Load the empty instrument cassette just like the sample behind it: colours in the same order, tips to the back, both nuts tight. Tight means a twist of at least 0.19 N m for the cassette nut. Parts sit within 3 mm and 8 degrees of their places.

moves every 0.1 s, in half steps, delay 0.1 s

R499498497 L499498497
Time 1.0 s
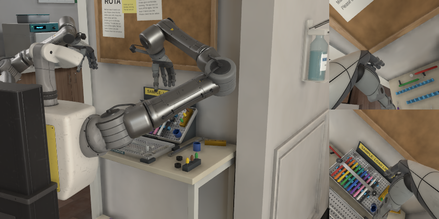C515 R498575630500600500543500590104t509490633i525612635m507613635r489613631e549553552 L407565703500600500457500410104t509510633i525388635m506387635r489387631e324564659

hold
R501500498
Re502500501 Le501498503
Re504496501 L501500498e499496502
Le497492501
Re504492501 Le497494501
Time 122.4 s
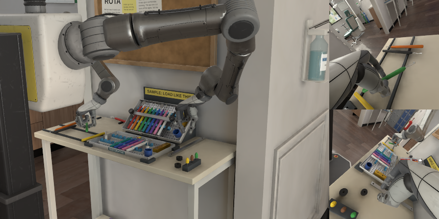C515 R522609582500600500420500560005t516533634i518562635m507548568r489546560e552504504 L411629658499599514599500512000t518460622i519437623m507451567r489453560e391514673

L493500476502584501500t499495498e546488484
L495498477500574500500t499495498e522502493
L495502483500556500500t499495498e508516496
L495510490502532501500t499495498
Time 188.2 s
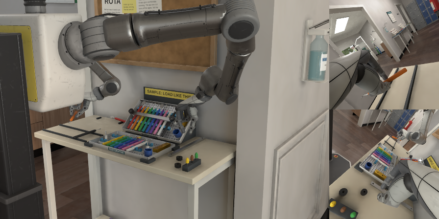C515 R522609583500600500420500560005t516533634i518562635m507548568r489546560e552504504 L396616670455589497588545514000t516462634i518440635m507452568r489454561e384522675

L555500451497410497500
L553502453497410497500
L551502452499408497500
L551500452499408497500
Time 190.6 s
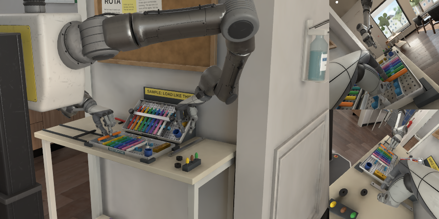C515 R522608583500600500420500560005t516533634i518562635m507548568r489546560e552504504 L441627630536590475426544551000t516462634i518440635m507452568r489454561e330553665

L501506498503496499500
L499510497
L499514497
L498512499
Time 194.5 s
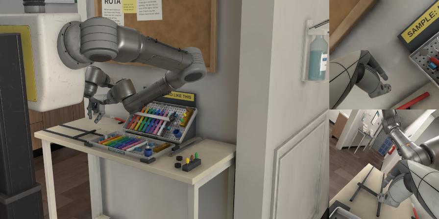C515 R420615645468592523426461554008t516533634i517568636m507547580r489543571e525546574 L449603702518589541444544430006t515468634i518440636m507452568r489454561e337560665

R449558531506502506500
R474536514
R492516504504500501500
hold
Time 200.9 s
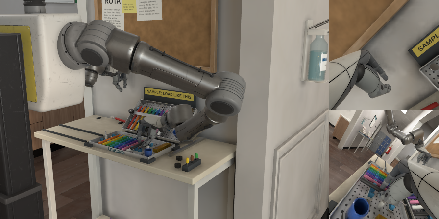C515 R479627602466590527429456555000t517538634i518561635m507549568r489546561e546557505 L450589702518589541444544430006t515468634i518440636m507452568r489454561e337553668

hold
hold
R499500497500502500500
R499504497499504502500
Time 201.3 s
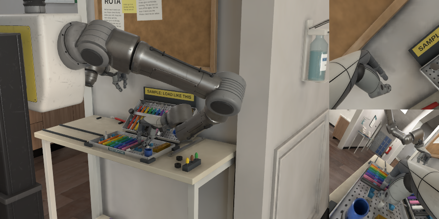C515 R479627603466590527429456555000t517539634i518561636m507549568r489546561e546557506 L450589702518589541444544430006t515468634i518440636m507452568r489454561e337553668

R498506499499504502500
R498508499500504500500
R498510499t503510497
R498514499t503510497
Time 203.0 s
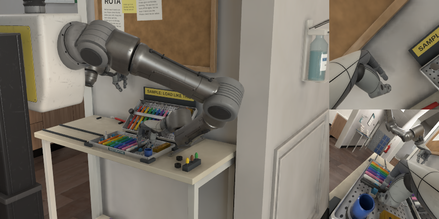C515 R479631603466590527431456557005t516534634i518562636m507549568r489546561e544561505 L450589702518589541444544430006t515468634i518440636m507452568r489454561e337553668

Ri500499499
hold
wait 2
R499490497 L499502497t501496500i499495500m499501509r500502508
R501476498 L499512497t500499500i498492500
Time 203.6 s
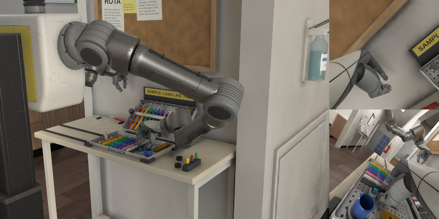C515 R479631603466590527431456557004t516535634i518562636m507549568r489546561e544561505 L450589702518589541444544430006t515468634i518440636m507452568r489454561e337553668

R503442497500496500500 L499542497i499493500
R509412493500490500500 L499576497t500501500r500501505e506542483
R529392483497470497500 L498608499m500500502e508556477
R552390472495448496500 L498620499m500500502e510564472
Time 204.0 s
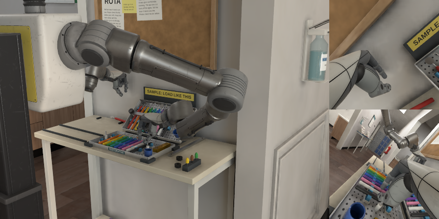C515 R480620602465590526429456555004t516535634i518561635m507549568r489546561e548552505 L450598702518589541444543430008t516467634i517433636m506452577r489456569e337558666

R573412460494426494500 L496616499m500500502e511564470
R587442452493410491500 L498596499m500500502e512554472
R592470448491404488500 L499564497e511536481
R592488448492402487500t500500501 L499534497
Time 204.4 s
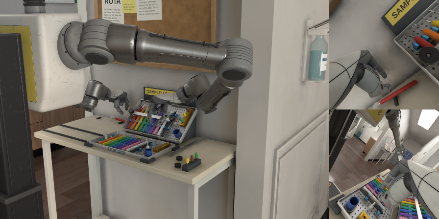C515 R493603594462592507409462517004t516535634i518561635m507549568r489546561e552533513 L450621702518589541444543430008t516467634i517432636m507453579r489457572e339570660

R591496445495402485500
R589498446497402484500
R583496451499404485500
R572496464501408485500
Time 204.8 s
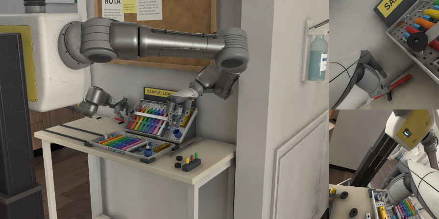C515 R513601582475595484415470456004t516535635i518561635m507549568r489546561e551526528 L450626702518589541444544430008t516467634i517432636m507453580r489457572e340573659

R551498493502412488500
R530498523504412489500e472460598
R516498552508408490500e457440616 L498500499e502500501
R508496567510404491500e450438614
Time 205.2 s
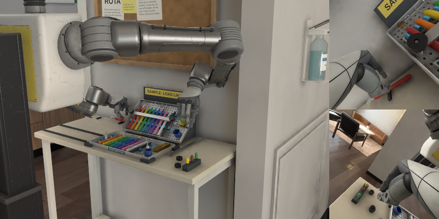C515 R525602579495597478456478413004t516535635i518561635m507549568r489546561e548520541 L450626701518589541444544430008t516467634i517432636m507453580r489457572e340573659

R507496570511402493500e453454592
R508496567513404494500e462466567
R510496567514404496500e468464550
R512500563513406500500
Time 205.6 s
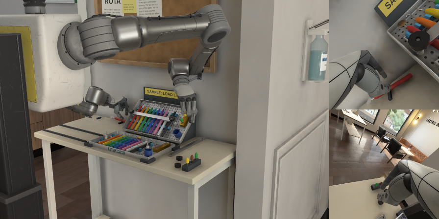C515 R528601593511599488520487403004t516535635i518561635m507549568r489546561e540509559 L450626702518589541444544430008t516467634i517432636m507453580r489457572e340572659

R510500561512412502500
R509502552510424501500
R507510534506448500500
R504518518504472501500
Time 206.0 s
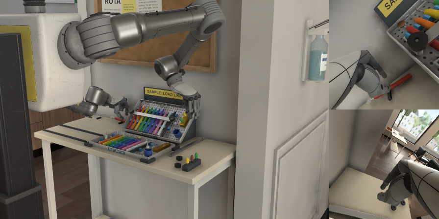C515 R531601607512599504572494431004t516535635i518561635m507549568r489546561e537503563 L450626702518589541444544430008t516467634i517432636m507453580r489457572e340573659

R502514507502488501500
R500506500
hold
hold
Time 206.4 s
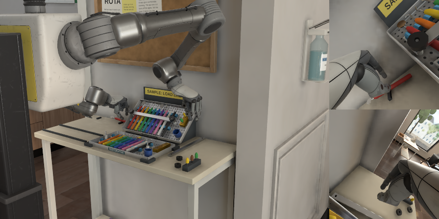C515 R531604609511599507580495441004t516535635i518561635m507549568r489546561e537503563 L450626702518589541444544430008t516467634i517432636m507453580r489457572e340573659

Rt500499500
Rt499495501i499508502m500500501
Rt497482502i499523503m500499503r500499502
Rt495471501i498535502m500498505r500498505
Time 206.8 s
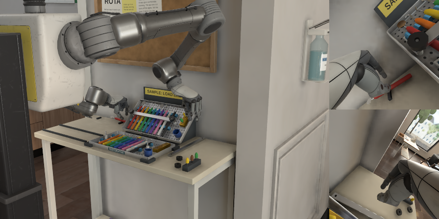C515 R531604609511599507580495441009t515532635i517566637m507549568r489546561e537503563 L450626702518589541444544430008t516467634i517432636m507453580r489457572e340573659

Rt494463498i499540498m500500506r500498508
Rt496472497i500529496m499500507r500498508
Rm499500507r500499506
hold
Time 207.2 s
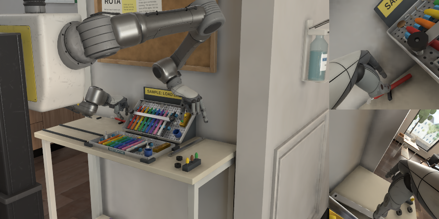C515 R531604609511599507580495441069t509493634i516610635m507548576r489543570e537503563 L450626702518589541444544430008t516467634i517432636m507453580r489457572e340573659

hold
Rt500503500i500498500 L500506500
Rt501507501i500495501 L500514500
Rt502509500i500493500 L500522500
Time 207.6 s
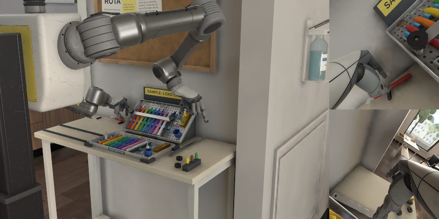C515 R531604609511599507580495441068t509493633i516607636m506547580r489543571e537503563 L450627702518589541444544430008t516467634i517432636m507453580r489457572e340573659

Rt502510500i500494499 L500524500
Rt502510500i500495499 L498520499
Rt502510496i500494499 L499514497
Rt503511493i500492496
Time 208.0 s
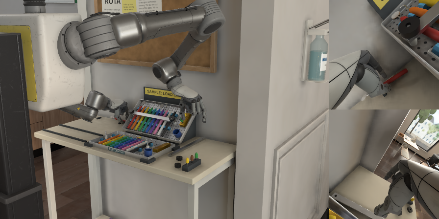C515 R531604609511599507580495441051t511505634i516599636m506547580r489543571e537503563 L450632702518589541444544430008t516466634i517432636m507453580r489457572e340576657

Rt503510490i500490493
Rt503510492i500490490
Rt502510495i500491492
Rt501508498i500491495 Lt500503501
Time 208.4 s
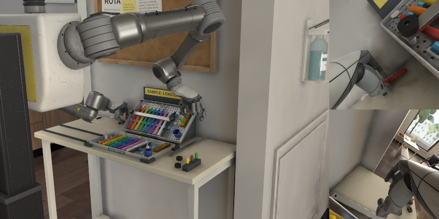C515 R531604609511599507580495441030t515520623i517585627m506547580r489543571e537503563 L450632702518589541444544430006t516465634i517432636m507453580r489457572e340576657

Ri501490498
Ri501494500
Rt500502500i500495500 Lt499504501
Rt500503500i500497500
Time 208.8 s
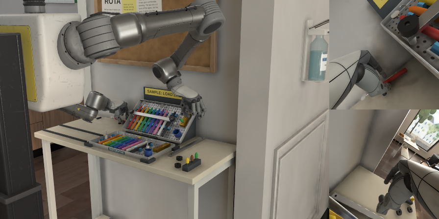C515 R531604609511599507580495441019t516525622i517575624m506547580r489543571e537503563 L450632702518589541444544430007t516465634i517432636m507453580r489457572e341576657

Rt499497500i500496499
Rt500501499i501494498m500500498r500500498 Lt499505501
Rt500503500i500499500m500500501r500501500 Lt500498501i500505500
Rt500504500i500499500m500500501 Lt500496501i500506500
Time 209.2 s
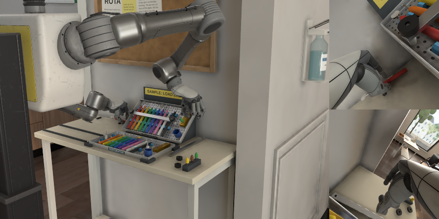C515 R531604609511599507580495441017t516526622i518570623m506547579r489543571e537503563 L450632702518589541444544430007t516465634i517432636m507453580r489457572e341576657

Rt500506499i500496499m500500498r500500498 Lt501496500i501507500
Rt500501500i500501500m500500501r500499500 Lt501494500i501507500
Lt500497499i500504499
Rr500500502 Lt501493498i501508497m500500499r500500498
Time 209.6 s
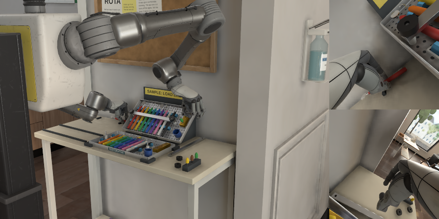C515 R531604609511599507580495441012t516531622i518570623m506546579r489543570e537503563 L450632702518589541444544430000t517461635i517438637m507453580r489457572e341576657

Lt501489496i502512495m500500496r500500497
Lt501488496i502513495r500500497
L499496497t501489496m500500497r500500497
L499488496t501489496m500500497r500500497
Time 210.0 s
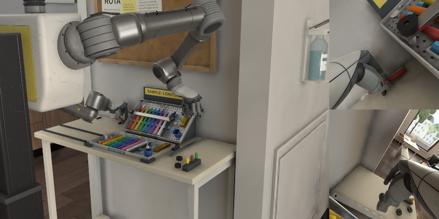C515 R531604609511599507580495441014t516530622i518572623m506547580r489543572e537503563 L450632702518589541444544430000t517460634i517439636m507452576r489457568e340576657

L499464496t501489496m500500497r500500497
L498430493500502500500t501488496i502511496m500500497r500500497e492462523
R499498497 L489410477500512500500t501488496m500500497r500499497e471442528
L477406452500524500500t501488496m500500497r500499497e445432523
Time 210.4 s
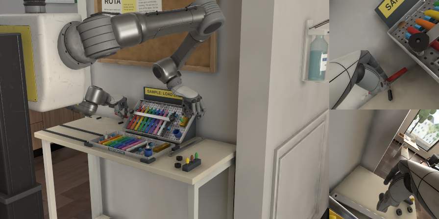C515 R531604609511599507580495441014t516530622i518572623m506547580r489543572e537503563 L450623701519589541443544431000t517461634i517439636m507452573r489457565e339573658

L461426423498538499500t501488496m500500497r500499497e421432508
L450452400497552497500e403434492
L442478387497560497500t501488496m500500497r500499498
L442492382494564498500
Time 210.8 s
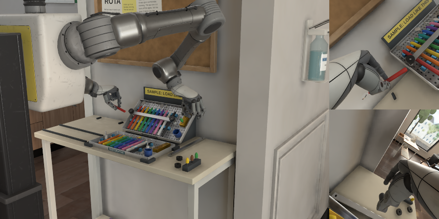C515 R531604609511599507580495441014t516530622i518572623m506547580r489543572e537503563 L442610684531589533426544450000t517460634i517439636m507452570r489455561e324559660

L447498384494564498500
L458500390494564498500t501488496m500499499r500498500
L474502398494568500500
L496500403492574499500
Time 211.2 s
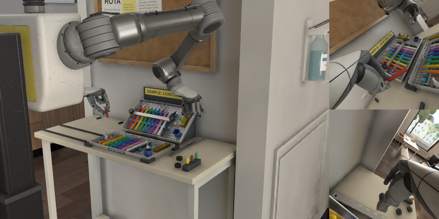C515 R531604609511599507580495441014t516530622i518572623m506547580r489543572e537503563 L432609661542590515411544486000t517460634i517439636m507451568r489454560e306551654

L514500405491582501500
L524500407491586501500e567486551
L525510418493578502500e580502549
L519530434495562502500e575524535
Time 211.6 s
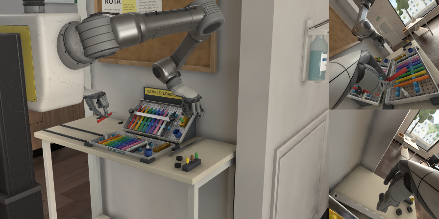C515 R531604610511599507580495441014t516530622i518572623m506547580r489543572e537504563 L435610641542590486417544534000t517460634i517439636m507451568r489453561e311547658

L511550457497540503500
L505570479
L501570492497506501500
L499548496
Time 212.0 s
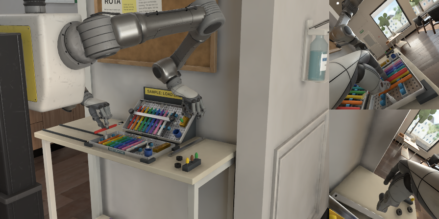C515 R531604609511599507580495441014t516530622i518572623m506547580r489543572e537503563 L437622633536590475426544551000t517460634i517439636m507451568r489453561e322554662

L499524497
L501508498
hold
hold
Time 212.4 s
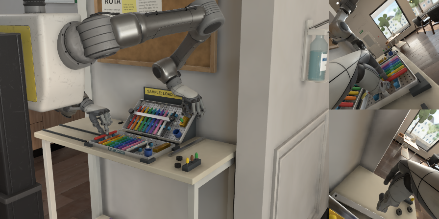C515 R531604609511599507580495441014t516530622i518572623m506547580r489543572e537503563 L437627633536590474427544552000t517460634i517439636m507451568r489453561e323559660

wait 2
L501500498502500501500
L501504498
L503506499
L501506498
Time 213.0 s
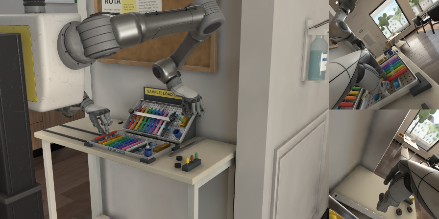C515 R531604609511599507580495441014t516530622i518572623m506547580r489543572e537503563 L437627633536590475427544552000t517460634i517439636m507451568r489453561e324559660

L500510500
L498514499
L501512498
L501506498
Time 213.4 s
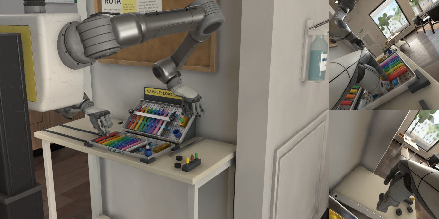C515 R531604609511599507580495441014t516530622i518572623m506547580r489543572e537503563 L437629634536590475427544552000t517460634i517439636m507451568r489453561e324561660

hold
L499500497
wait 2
Lt499504500i500501500
Lt500503499i500501500
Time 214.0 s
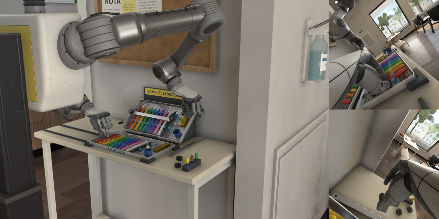C515 R531604609511599507580495441014t516530622i518572623m506547580r489543572e537503563 L437631634536590475427544552000t517460634i517439636m507451568r489453561e325561660

Li500501500
Lt499503500i500501500
Lt500502500
Lt499502501
hold
Lt500501501
L501500498500502500500t500501501
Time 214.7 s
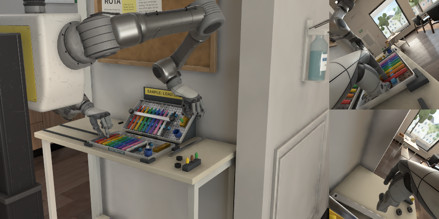C515 R531604609511599507580495441014t516530622i518572623m506547580r489543572e537503563 L437630633536590475427544552003t516463634i517438636m507451568r489453561e325561660

hold
Lt499502501
L499498497
Lt499503500
L499490497
